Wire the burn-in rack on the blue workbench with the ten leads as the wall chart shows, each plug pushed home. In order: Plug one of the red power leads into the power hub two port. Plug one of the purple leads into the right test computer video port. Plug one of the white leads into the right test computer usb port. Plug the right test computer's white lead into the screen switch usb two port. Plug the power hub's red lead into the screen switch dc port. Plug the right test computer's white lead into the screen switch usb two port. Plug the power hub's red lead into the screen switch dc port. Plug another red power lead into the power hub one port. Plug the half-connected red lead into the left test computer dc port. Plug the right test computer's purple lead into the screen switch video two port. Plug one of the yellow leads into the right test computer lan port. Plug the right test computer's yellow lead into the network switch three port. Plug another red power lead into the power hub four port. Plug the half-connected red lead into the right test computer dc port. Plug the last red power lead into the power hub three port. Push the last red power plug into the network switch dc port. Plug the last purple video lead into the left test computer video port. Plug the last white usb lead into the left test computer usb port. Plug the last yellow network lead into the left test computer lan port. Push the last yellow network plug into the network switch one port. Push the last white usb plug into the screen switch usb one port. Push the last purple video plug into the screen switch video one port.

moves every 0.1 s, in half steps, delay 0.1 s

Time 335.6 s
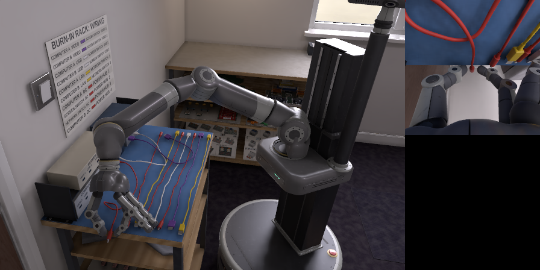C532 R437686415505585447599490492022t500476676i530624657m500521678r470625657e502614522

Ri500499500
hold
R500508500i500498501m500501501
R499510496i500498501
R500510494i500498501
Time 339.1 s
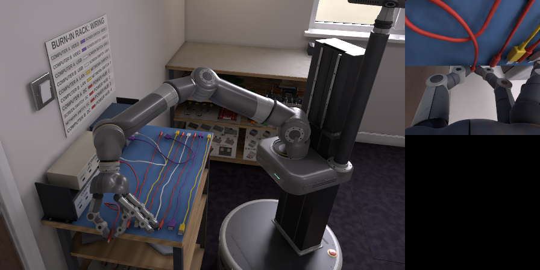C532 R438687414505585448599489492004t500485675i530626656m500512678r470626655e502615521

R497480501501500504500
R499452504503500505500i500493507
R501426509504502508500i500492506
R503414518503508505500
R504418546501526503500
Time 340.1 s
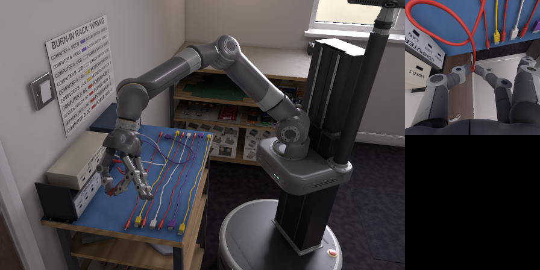C532 R439659437476584451584493446004t500485675i530609669m500512678r470626655e528583540

R507478593495558503500
R508486589497558503500
R508492585497556503500
R506498584497554503500
R506504582499554504500
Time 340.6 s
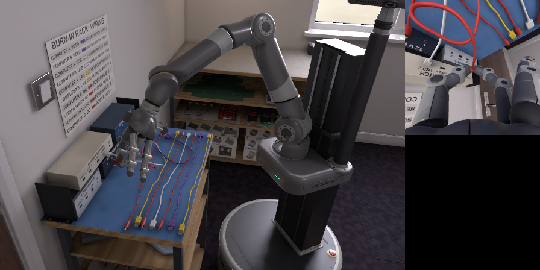C532 R440654462450580467544491410004t500485675i530609669m500512678r470626655e555565534

R508508578499554504500
R506510578500554506500
R502510577500552506500
R486516561502540507500
R468524544506526508500
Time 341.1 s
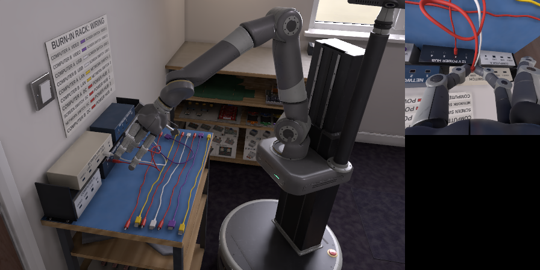C532 R441657485436577494496489401004t500485675i530609669m500512678r470626655e567561522

R460528525508514507500
R466522508506504506500
R479512499504500506500
hold
hold
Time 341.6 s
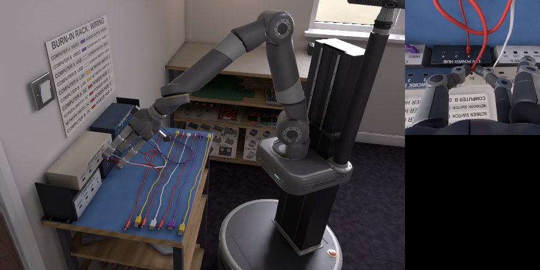C532 R433662490432573503487492401004t500485675i530609669m500512678r470626655e559563521

R500500500
hold
hold
R491500501501498504500
R484502503501496509500
R482502503501496509500
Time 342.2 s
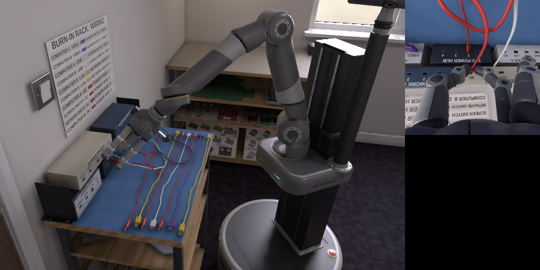C532 R432662490430572503489493401004t500485675i530609669m500512678r470626655e559563521

R482500503
R482500503501500503500
R482500504
R482502503
R480502504
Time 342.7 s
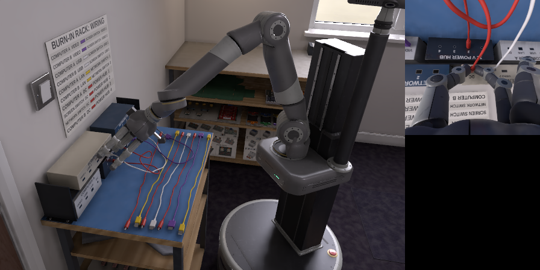C532 R427662490428569503490494401004t500485674i530609669m500512678r470626655e555564521

R477502505
R475502504
R480504504
hold
hold
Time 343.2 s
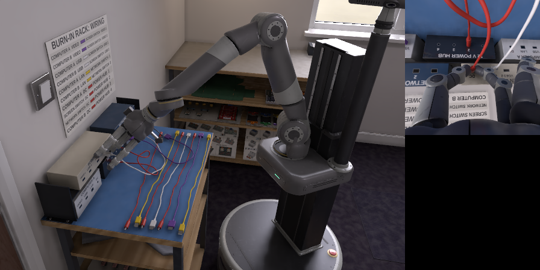C532 R426662491428569503490494401004t500486674i530609669m500513678r470626655e554565521

hold
R489502503
R496502501499500502500
R500502500
R504500499
R504500499
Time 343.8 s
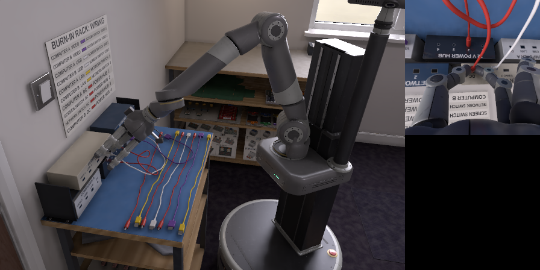C532 R426662491427569502490493401004t500486674i530609669m500513678r470626655e555564521

hold
hold
Rt500518492i500507495m500470485
Rt500501500i500501500m500499500
Rt500499500m500501500
Rt500498499m500502499
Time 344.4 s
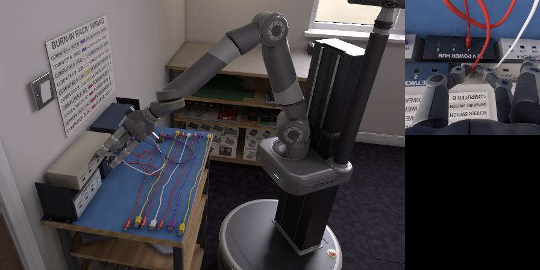C532 R426662491427569502490493401008t500484675i530610669m500515679r470626655e555564521

Rt500498499i500498502m500501499
Ri500497502
Rt500499500i500499501
Ri500501500
R506492500
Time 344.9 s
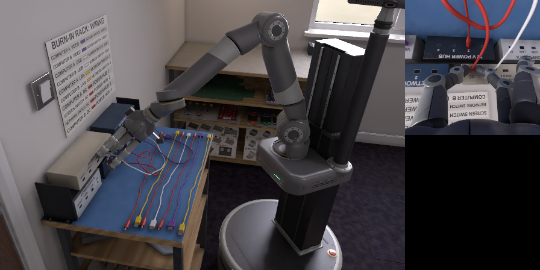C532 R426662491428569502490493401011t500482674i530607671m500516678r470626655e555564521

R518478497
R535464495i500503498m500502500
R554456490t500499501i500510493r500499501
R560456490501500492500i500512491m500502500
R556466491502502482500t500498501i500510492
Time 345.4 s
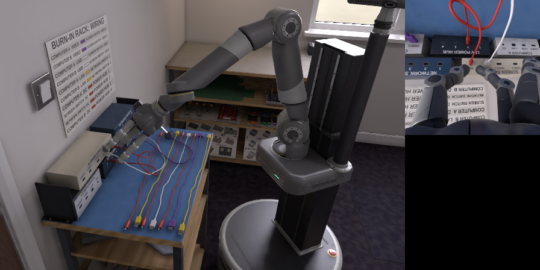C532 R437653489429570503490494401014t500481675i530617664m500518678r470625656e569560519

R551476492502504473500i500507494r500499501
R546486490501504466500e502498507
R539494490501506460500i500503497
R529500495502506463500i500502498
R521500492501504473500
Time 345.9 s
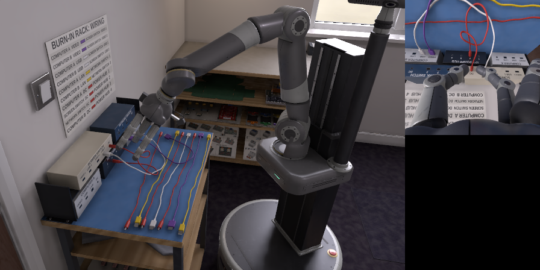C532 R450650487452588506485499401015t500480675i530622659m500518678r470625657e569560520

R512498496501502485500i500504497
hold
Ri500502498
hold
hold
Rt500492503m500507502
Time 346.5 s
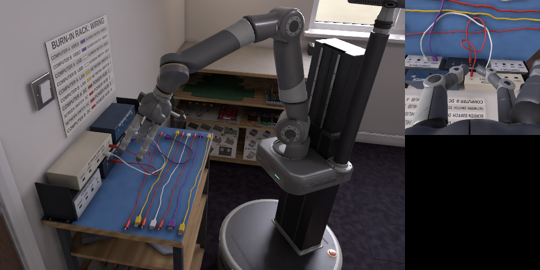C532 R451650486458590507484500401015t500480675i530625657m500518678r470625657e567560521

Rt500472508m500528506
Rt500449506m500553504
Rt500441499m500561498
Rt500450493m500545494
hold
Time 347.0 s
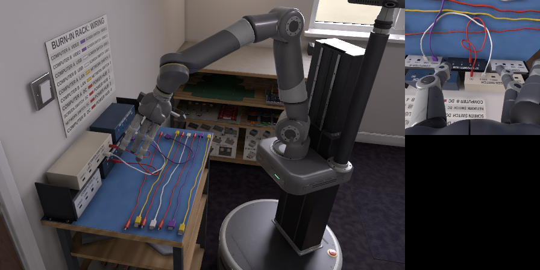C532 R451650486458590507484500401138t500421681i530625657m500582681r470625657e567560521

hold
Rm500503499
Rt500501499m500499499
R500502506499496497500t500510500m500490500
R502504513499490496500t500511500m500489500
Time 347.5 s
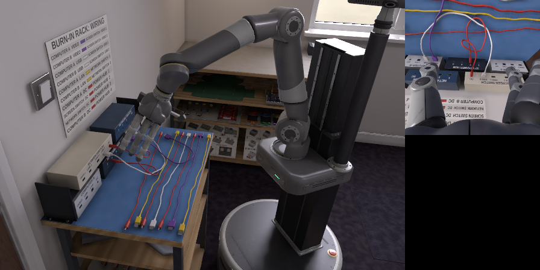C532 R451650487458591506485500401151t500412677i530625657m500586679r470625657e567560521

R503506522497484495500t500510499m500489499
R504508527497480495500t500508499m500490499
R504510533498476493500t500507499m500489499
R504512537497472491500t500506500m500488500
R506514540497470489500t500507500m500487501
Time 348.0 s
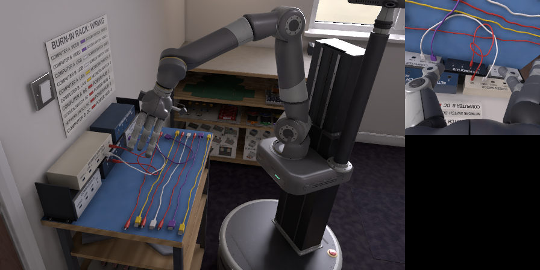C532 R453653496465594495509498400116t500426676i530625657m500565678r470625657e569560524

R505514542499470489500t500507500m500487501
R505514542499468489500t500508500m500488500
R505514542499468489500t500508500m500489500
R504516544501468490500t500509500m500488496
R505516542501468490500t500509500m500488491
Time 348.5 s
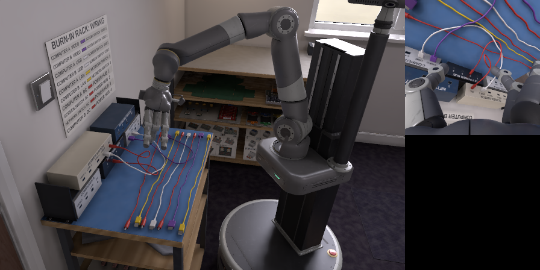C532 R454656506476596487536496407090t500436676i530625657m500548677r470625657e565562531

R505514542502470488500t500510500m500488485
R505516542504470489500t500510500m500489486
R506518540503468491500t500510500m500489491
R506518540505468491500t500510496m500490496
R505516542505470491500t500511490m500490499e473520535
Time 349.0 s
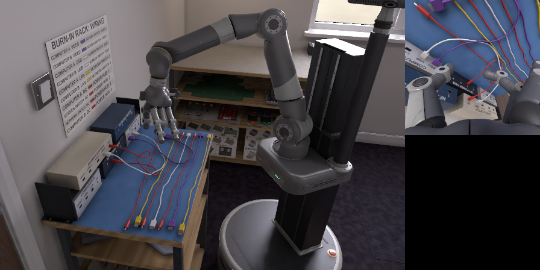C532 R456661518491598484565494424053t500452674i530625657m500528660r470625657e558565540

R506518540506470489500t500512485m500488500
R506518540508468490500t500512485m500495500
R504518537507468492500t500511490m500495500
R504518539507468492500t500508496m500497500
R506520540507468492500t500506499
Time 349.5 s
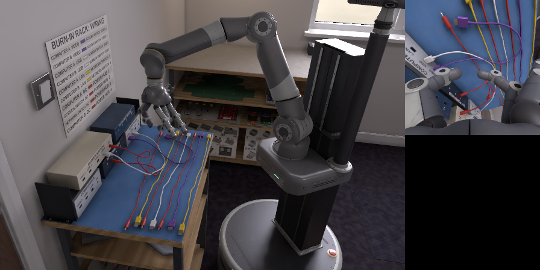C532 R458666529502599489583492445028t500468657i530625657m500519660r470625657e551571547

R505520535507470492500t500505501
R506520534508472494500t500508501e483524539
R501522530508478496500t500506500e484534562
R494526525505486497500t500506500e479536556
R487530513503490499500t500505500e477532537
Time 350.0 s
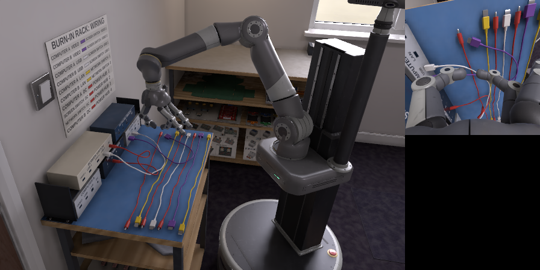C532 R459672538509599496593490465018t500476658i530625657m500518660r470625657e546578559

R488528504t500501499i500499501m500497499r500499501e479522518
R491522503t500503497i500495505m500493496r500496504e483514507
R493518502t500502500i500500499m500501500r500501500e488510504
R494512500i500501499m500503501r500501499
hold
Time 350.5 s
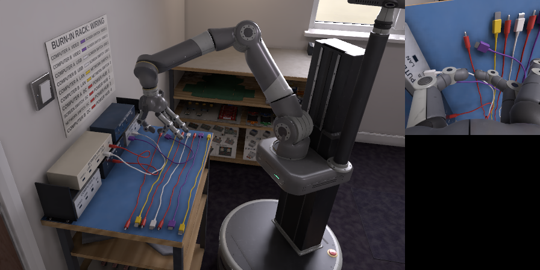C532 R456678539509599496594490467014t500480658i530624657m500517660r470624657e542582562

hold
hold
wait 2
R504514508501502498500
R506530515
R506540515500502500500
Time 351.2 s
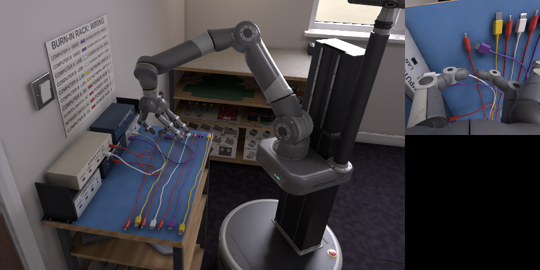C532 R456681540510599496593489466014t500480658i530625657m500517660r470624657e542583563

R506538513
R504532508
R501526503
R500514500
hold
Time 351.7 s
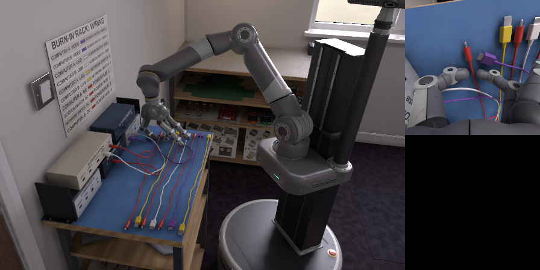C532 R457689542510599497593490466013t500481657i530625657m500517660r470624657e541585565

Rt500499501
hold
Rt500503501m500496500
Rt500504501m500495500
Rm500495500
Rt500504500m500495500
Rt500504500m500495500
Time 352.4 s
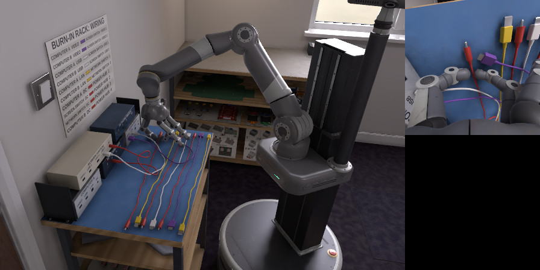C532 R457689542509600497593490466006t500484658i530625657m500513660r470624657e541585565

R503504499m500495500
Rt500503500m500495500
Rt500504501m500495500
Rm500494499
Rt500504500
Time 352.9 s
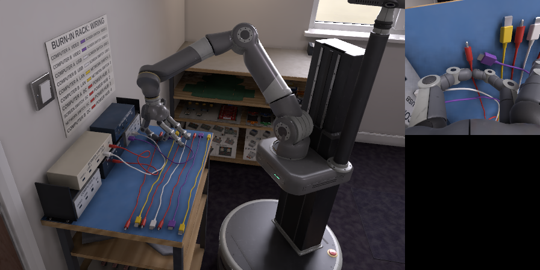C532 R457689542509600497593490466000t500487658i530625657m500508661r470624657e541585565

Rt500502499i500499501m500495497r500499501
R503506499t500504497i500494505m500492495r500495504
Rt500505497i500493506m500490494r500493506
Ri500492506m500490494r500492506
Ri500492506r500492506
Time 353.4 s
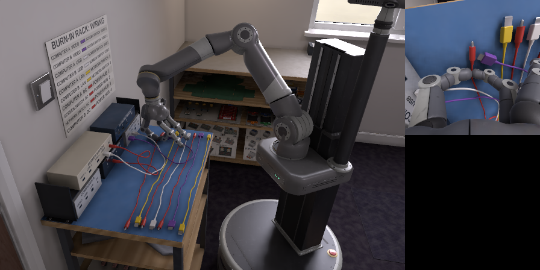C532 R457689542509600497593490466000t500487658i530619662m500507661r470619661e541585565

Ri500492506r500492506
Ri500492505r500492505
Ri500492505r500492505
Ri500492505r500492505
Ri500492505r500492505
